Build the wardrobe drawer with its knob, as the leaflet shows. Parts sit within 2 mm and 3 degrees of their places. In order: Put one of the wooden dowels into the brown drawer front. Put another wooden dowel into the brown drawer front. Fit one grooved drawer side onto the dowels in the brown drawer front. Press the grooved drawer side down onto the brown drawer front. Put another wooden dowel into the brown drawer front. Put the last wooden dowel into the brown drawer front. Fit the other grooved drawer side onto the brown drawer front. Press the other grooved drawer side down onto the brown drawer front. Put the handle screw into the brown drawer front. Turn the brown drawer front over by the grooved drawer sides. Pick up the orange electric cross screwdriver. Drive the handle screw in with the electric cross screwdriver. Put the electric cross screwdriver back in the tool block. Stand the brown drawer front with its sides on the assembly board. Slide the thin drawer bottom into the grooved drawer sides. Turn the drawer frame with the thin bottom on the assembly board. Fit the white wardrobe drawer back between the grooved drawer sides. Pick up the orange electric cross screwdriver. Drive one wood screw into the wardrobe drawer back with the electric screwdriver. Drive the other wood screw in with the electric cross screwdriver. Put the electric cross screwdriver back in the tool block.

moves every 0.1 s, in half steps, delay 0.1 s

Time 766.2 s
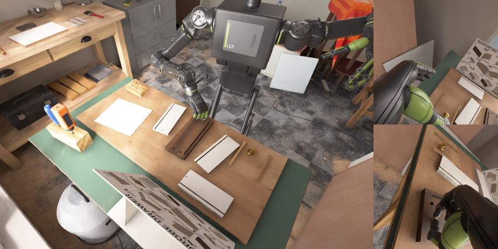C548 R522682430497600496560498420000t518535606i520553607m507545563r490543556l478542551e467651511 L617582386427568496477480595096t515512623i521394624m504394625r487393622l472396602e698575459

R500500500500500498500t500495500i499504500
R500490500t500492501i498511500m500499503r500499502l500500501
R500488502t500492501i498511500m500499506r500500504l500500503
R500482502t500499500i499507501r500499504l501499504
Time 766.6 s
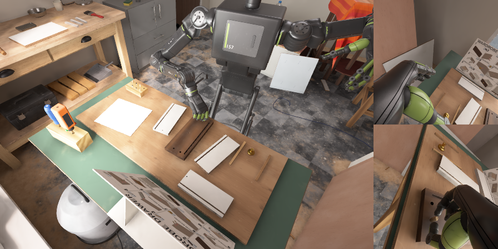C548 R522682430498600496560498420009t517528607i518560607m507545565r490543557l478542552e466651512 L616582385427568496477480595096t515512623i521394624m504394625r487393622l472396602e698575459

R498474500m500500506r500499503l501498506
R496458498500502500500m500499505r500497504
R492444498500504500500t500502500m500499504r500498504l501499503
R486426496500510500500m500500503
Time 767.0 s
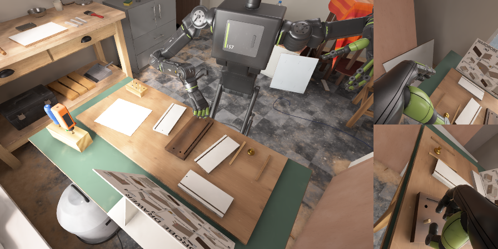C548 R522674430498600496559498420010t517529606i518565608m507544572r490540563l478540558e465650510 L616582385427568496477480595096t515512623i521394624m504394625r487393622l472396602e698575459

R480412492500514498500r500500502l500500501
R478404490500518498500r500500502l500500501
R474402490502520498500
R470404494502520498500
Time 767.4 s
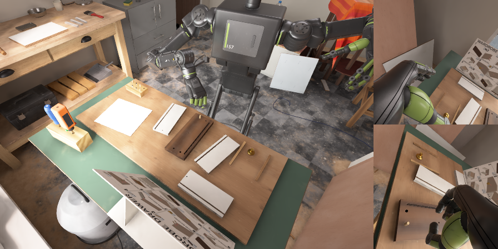C548 R517653428498600496548497412009t517530607i518565608m507544574r490540566l478539559e461643499 L616582385427568496477480595096t515512623i521394624m504394625r487393622l472396602e698575459

R462412500502522500500
R444434507502524500500
R424456517500526498500e476474532
R408476529500528498500
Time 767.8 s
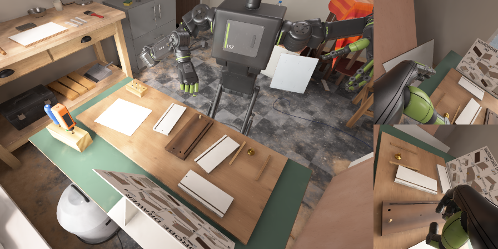C548 R507639428498600497534498406009t517530607i518565608m507544574r490540566l478539559e458636496 L617582385427568496477480595096t515512623i521394624m504394625r487393622l472396602e698575459

R400486539502530498500
R397490547502530500500
R401492553500530500500
R407494559500530500500e491460614
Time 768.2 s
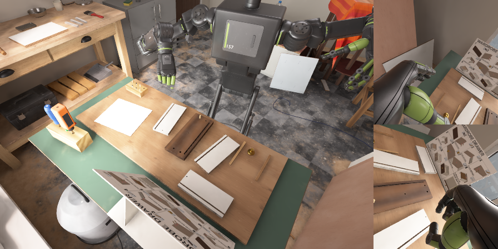C548 R485636437499600498512498401009t517530607i518565608m507544574r490540566l478539559e451630514 L616582385427568496477480595096t515512623i521394624m504394625r487393622l472396602e698575459

R413496563502528500500e503468606
R427508561502522500500e523512578
R437522557500518500500e541550559
R445540559502518500500e555566555
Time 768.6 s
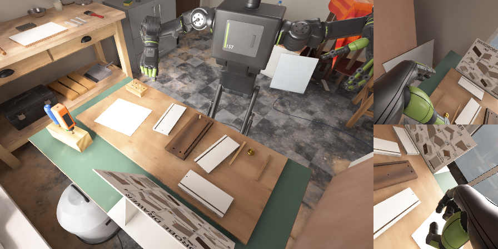C548 R468637450499600498492498400009t517530607i518565608m507544574r490540566l478539559e452626536 L616582386427568496477480595096t515512623i521394624m504394625r487393622l472396602e698575459

R449552563502516500500e567570553
R447558565502514500500
R445562565502514500500
R441562561502514500500
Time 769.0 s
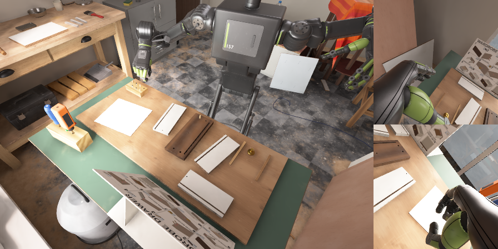C548 R455649466500600499479499402009t517530607i518565608m507544574r490540566l478539559e471643551 L616582385427568496477480595096t515512623i521394624m504394625r487393622l472396602e698575459

R439564557502514500500
R443562551502512500500
R449562545502512500500
R464558532502508502500
